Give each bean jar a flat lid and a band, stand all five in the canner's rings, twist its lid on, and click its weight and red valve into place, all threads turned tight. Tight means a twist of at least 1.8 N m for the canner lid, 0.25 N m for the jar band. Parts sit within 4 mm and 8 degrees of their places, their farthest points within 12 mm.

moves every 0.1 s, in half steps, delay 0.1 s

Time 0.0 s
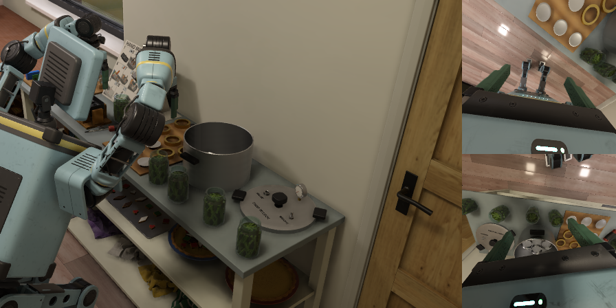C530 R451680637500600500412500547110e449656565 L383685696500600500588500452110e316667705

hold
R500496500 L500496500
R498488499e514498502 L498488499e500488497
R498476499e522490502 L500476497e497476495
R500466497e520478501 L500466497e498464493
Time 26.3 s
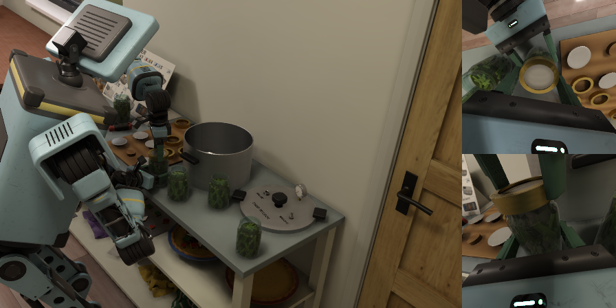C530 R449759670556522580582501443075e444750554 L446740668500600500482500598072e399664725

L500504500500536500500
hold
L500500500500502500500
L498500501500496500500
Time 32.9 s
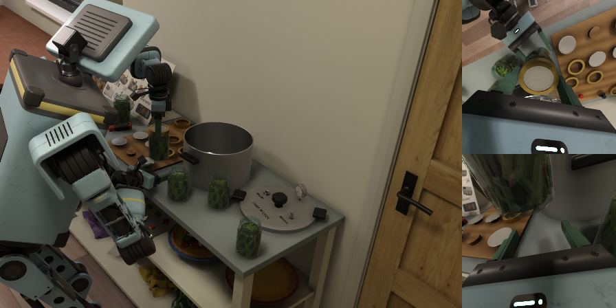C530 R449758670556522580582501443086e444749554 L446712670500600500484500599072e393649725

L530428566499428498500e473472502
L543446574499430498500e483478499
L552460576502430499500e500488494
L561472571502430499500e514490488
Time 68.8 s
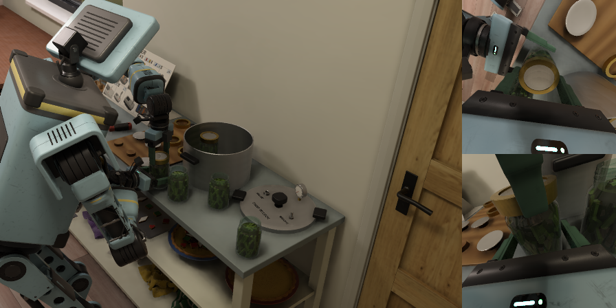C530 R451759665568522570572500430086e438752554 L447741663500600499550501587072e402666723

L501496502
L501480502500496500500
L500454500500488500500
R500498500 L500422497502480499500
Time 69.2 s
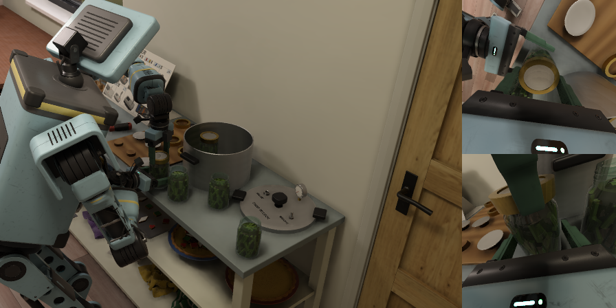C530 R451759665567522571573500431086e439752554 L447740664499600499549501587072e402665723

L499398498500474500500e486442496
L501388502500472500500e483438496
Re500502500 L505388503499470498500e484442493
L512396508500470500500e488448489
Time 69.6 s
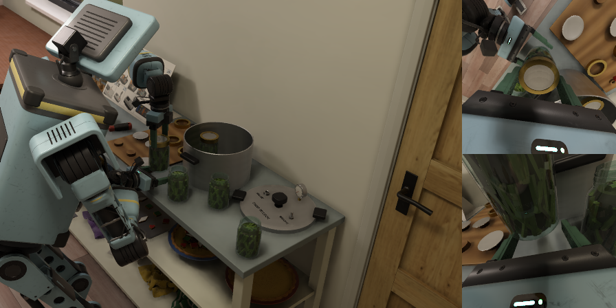C530 R451758665567521571573500431086e439752554 L448720664499600499533501594072e399655723

L526394515502470499500e491450487
L542406525502470499500e500462484
L560420533499470498500e509468479
L575446544499472498500e522482476
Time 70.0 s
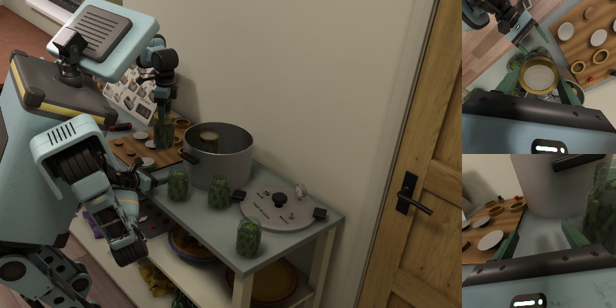C530 R451759665567522571573500431086e439752554 L453699667499600500511500599072e398645720

L583466550500472500500e529494475
L587490552500470500500e538506473
L584506549502470499500e538512473
L568512539502476499500e534514476
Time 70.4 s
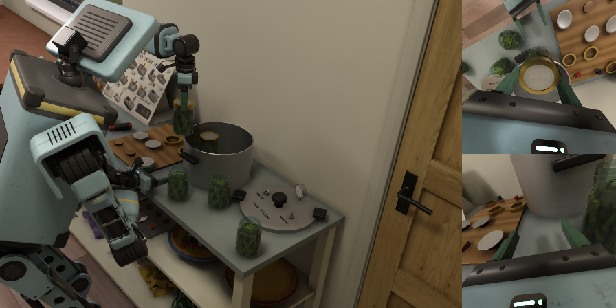C530 R451759665567522571573500431086e439752554 L470692677499600499488501599072e404643715

L548510528500484500500e527510479
L523506515500492500500e514504488
Le505500496
L499496498
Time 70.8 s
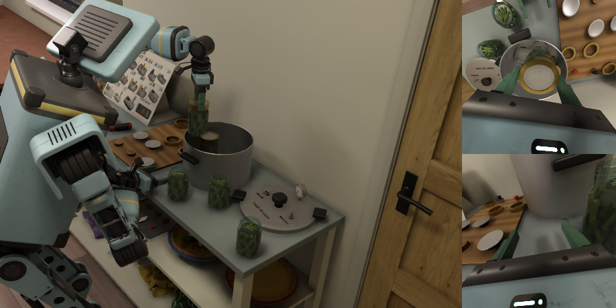C530 R451759665567522571573500431086e439752554 L481695684499600499475501597072e410646710

hold
L500498500
hold
hold
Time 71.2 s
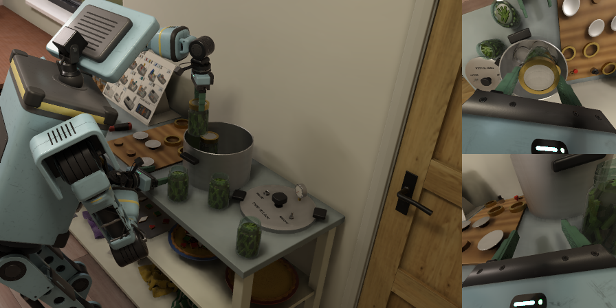C530 R451759665567522571573500431086e439752554 L481695684499600499475501597072e410646711

L499518498
L500544500
L500572503e503528510
L501588504e505534512
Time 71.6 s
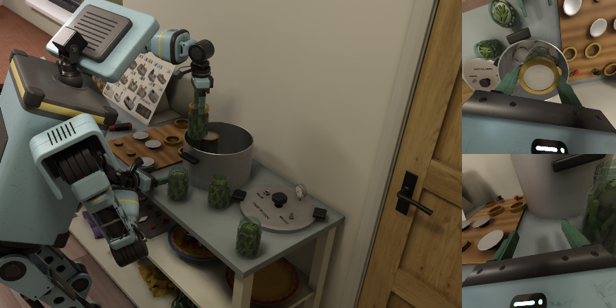C530 R451759665567522571573500431086e439752554 L481700684499600499476501597072e410648712

L500600503e506544510
L500600500e509550508
L502588499e508542503
L498584501e510542502
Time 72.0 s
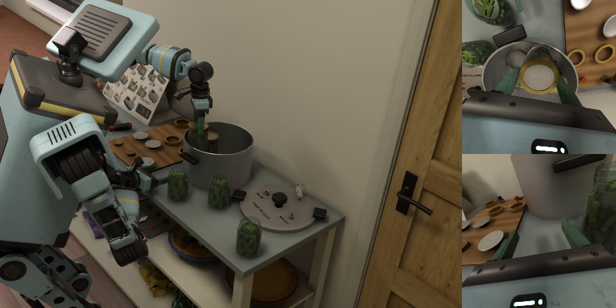C530 R451758665567521571573500431086e439752554 L482720684500600499476501597072e411657714

L500556500e506526500
L500540500
L500528500
L499524498
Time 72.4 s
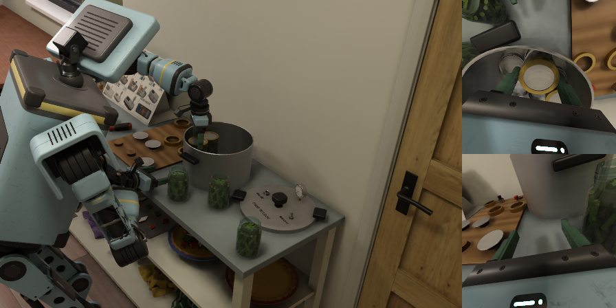C530 R451759665567522571573500431086e439752554 L482735684499600499476501597072e412664714

L500512500
hold
L498502501500500500500
hold
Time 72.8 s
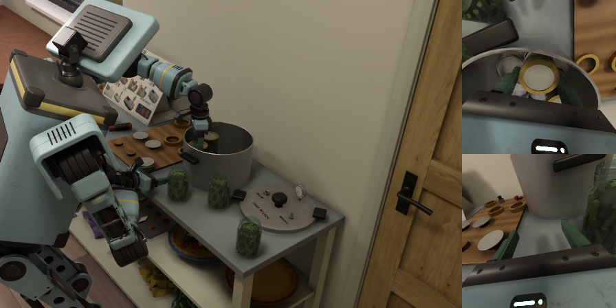C530 R451759665567522571573500431086e439752554 L482739684500600499476500597072e413666714

L498504501500500500512
hold
L500504500
hold
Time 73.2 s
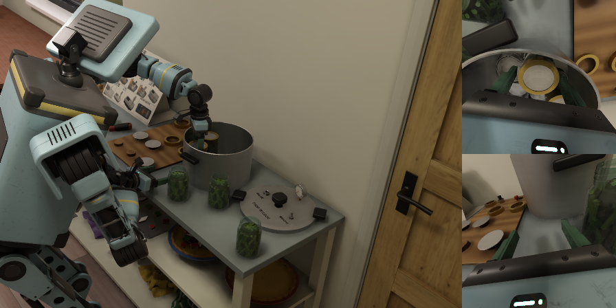C530 R451759665567522571573500431086e439752554 L481739685500600500476500597084e413667714

hold
hold
R490500488 L500478500
R478500474 L499450498
R466500458 L494420500e487454503
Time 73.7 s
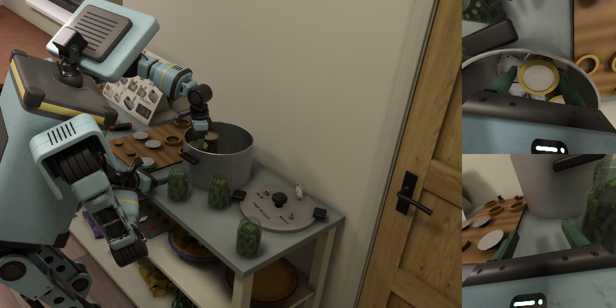C530 R450759664567522571573500431086e438752553 L482738684500600500476500597084e413666714

R464500446 L489404502500498500500
R473498441 L470404505500496500500
R489498441 L447422509500494500500
R506498439500498500500 L422458514500490500500e436468542
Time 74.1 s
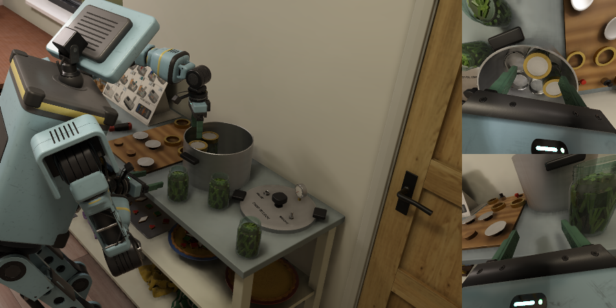C530 R443758654567522571573500431086e436754544 L478719685500600500474500597084e408656716

R520496438500496500500 L404494517501488502500
R532496439500496500500 L401526517501488502500
R541496441500496500500 L405552515498490501500
R545494448500496500500e542470438 L417570513498490501500e438528538
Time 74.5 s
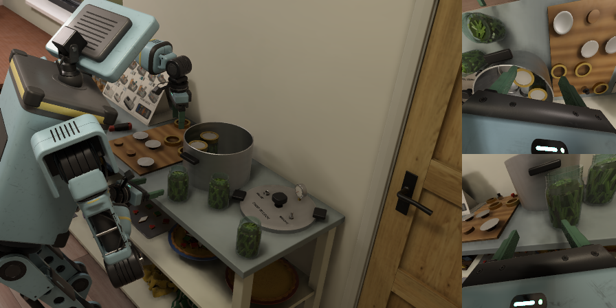C530 R447758640565522572574500433086e440751530 L459716688500600501467500594084e393653726

R544494457500498500512e539470448 L427584513500490500500e449532530
R536496474500498500500 L438592511500492500500e461540523
R525496492 L443594510500494500500e464542520
R514498501 L445596510500494500500e469544516
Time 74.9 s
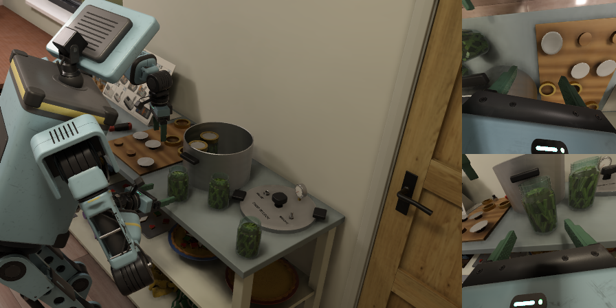C530 R456757631563522574576500435098e448745518 L443733690500600500460500592084e381660733

L450592509500494500500e474542512
L460574505
L471552503500496500500
L484528503
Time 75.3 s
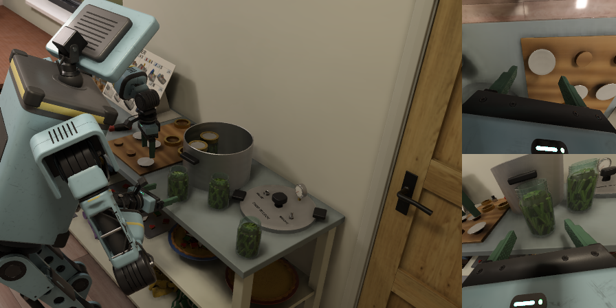C530 R458756631563522574576500435098e449744518 L432752692500600500457500590084e375669736

hold
hold
hold
hold
L500514500
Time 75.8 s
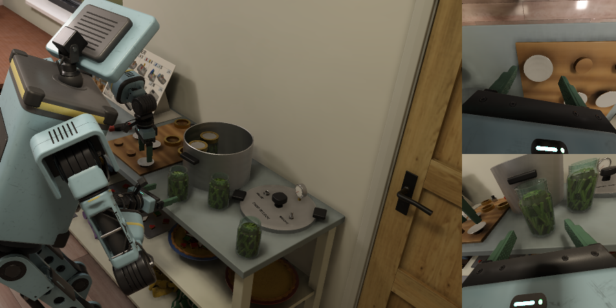C530 R458756631563522574576500435098e449744518 L430755692500600500455500589084e374671736

L500528497500500503500
L499534496
L499530498
L499518498
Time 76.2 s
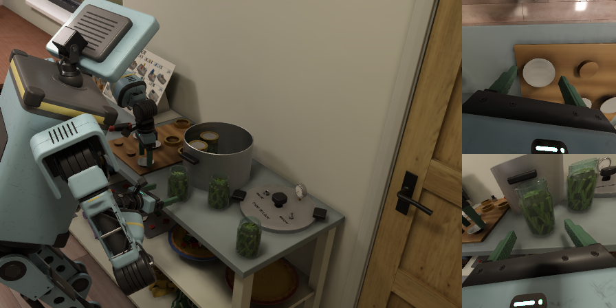C530 R458757631563522574576500435098e449744518 L430761692499600500455500589084e376673736

L499506498
hold
L500500500500500500474
hold
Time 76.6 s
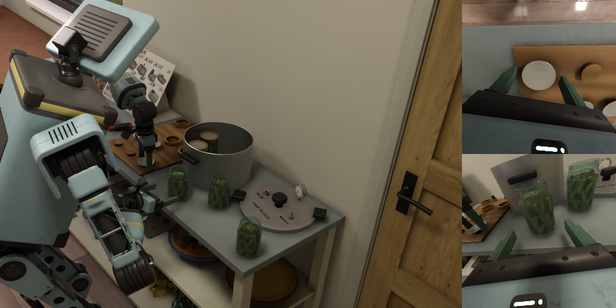C530 R458756631563522574576500435098e449744518 L430763692499600500455500589084e377675736

hold
hold
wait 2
R509502511 L505480490
R518504521 L510456478
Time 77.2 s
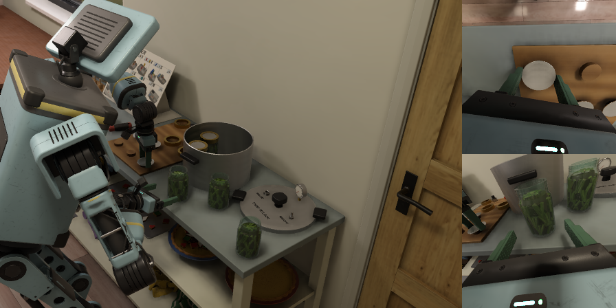C530 R458756631563522574576500435098e449744518 L430763692499600500455500589064e377675736

R527504532 L520436459500496500500e531466490
R533506538 L529424441e544458484
R535506541 L534422426500494500500e560460475
R535504541 L539428419499494498500e569462464
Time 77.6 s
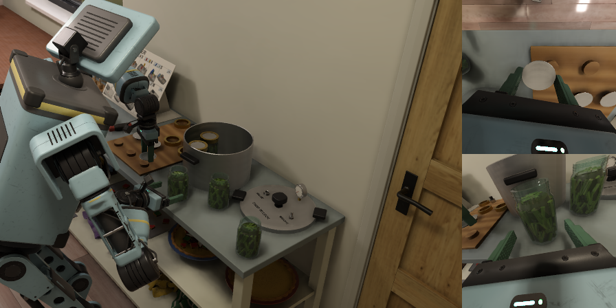C530 R463758637563522574576500435098e451745523 L434750684499600500454500589064e382668734

R529508533500500500500 L538442412498494501500e575470459
R523496527502500499471 L544444407500494500500e580468449
R512506514 L544464401498492501500e584478441
L547468402499492498500e584480428
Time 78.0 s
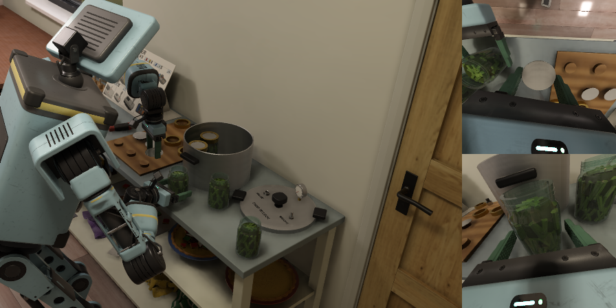C530 R469759645564522574576500435092e454745530 L443737665499600500450499586064e399661724

L546480400500492500500e579488427
R497500500 L544488404500494500500e572494425
L537494421499494498500e554500438
L526496444499496498500e536500453
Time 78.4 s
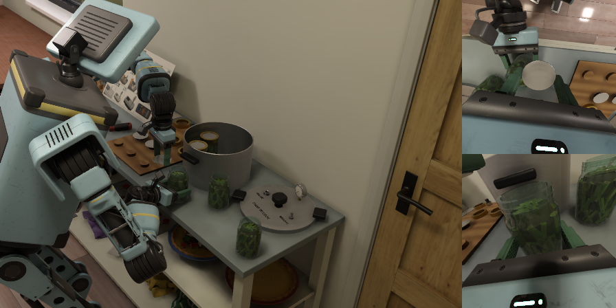C530 R470759646564522574576500435075e454745531 L453732644499600501445499583064e416658708

L512500471
hold
hold
hold
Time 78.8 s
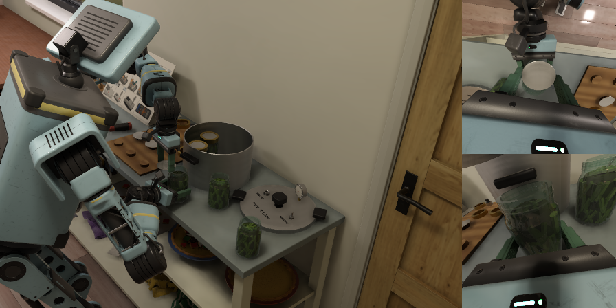C530 R470759646564522574576500435075e454745531 L456731636499600500443500582064e421658702

hold
hold
L513506510
L526510518
L535518525
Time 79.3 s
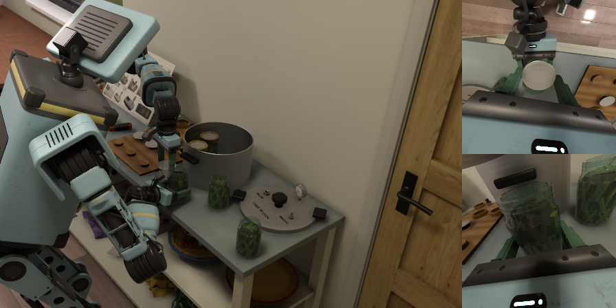C530 R470759646564522574576500435075e454745531 L458732637500600500443500582064e421659702

L539522527
L532526522
L523524515
L512518508
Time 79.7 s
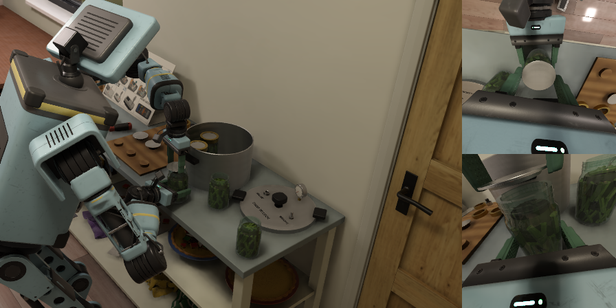C530 R470759646564522574576500435075e454745531 L465736642499600500443500582064e422663703

L503510503
L500506500
L500506500499500498516
hold
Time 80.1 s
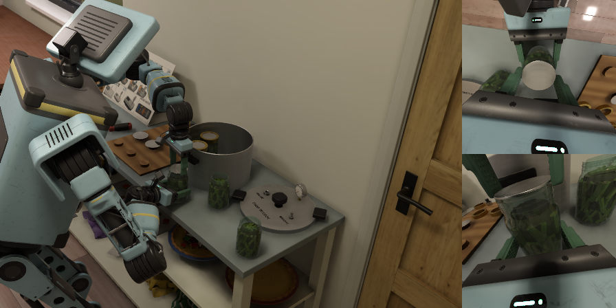C530 R470759646564522574576500435075e454745531 L466738643499600500443499582064e422664702

hold
hold
hold
hold
L494482508500492500512e492482507
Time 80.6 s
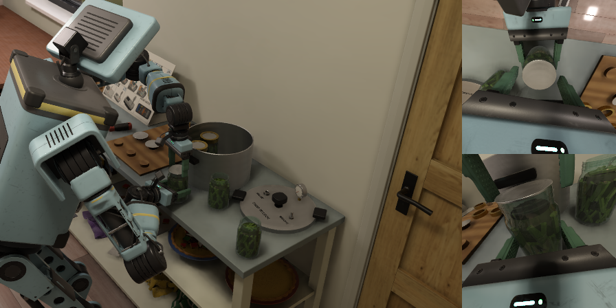C530 R470759646564522574576500435075e454745531 L466739643500600500443500582080e422665703

L489462520500484500500e483468514
L480444538500474500500
L472436553498464501500
L465440570498452501500
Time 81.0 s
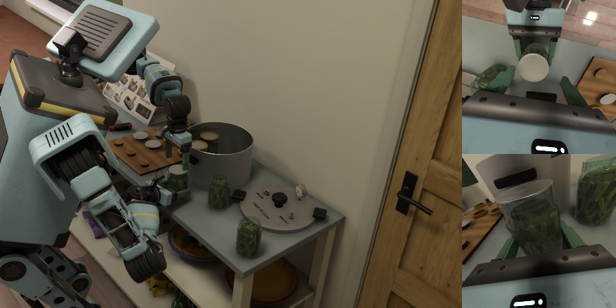C530 R470759646564522574576500435075e454744531 L464732647500600500434500575092e418659707

L461452581501444502500e435466553
L462468588501440502500
L466482592500438500500
L470494597500438500500
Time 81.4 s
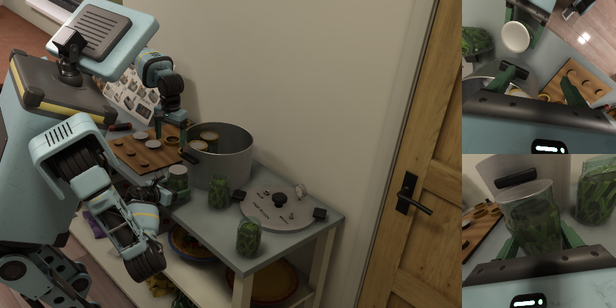C530 R470759646564522574576500435075e454744530 L457721664500600500410500544092e404653719

L474496599500438500500e430500544
L477504599501438502500e435504538
L481512598501436502500e441510532
L485524597500438500500e450518527
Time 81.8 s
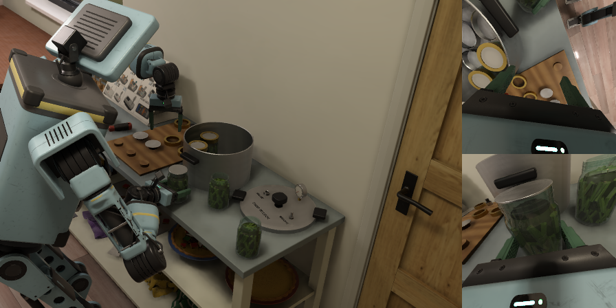C530 R470759646564522574576500435075e454744530 L451720685500600500400500498092e388654729

L490532596500440500500e456520522
L494544592500444500500e466520516
L499552588500446500500
L501558584500448500500
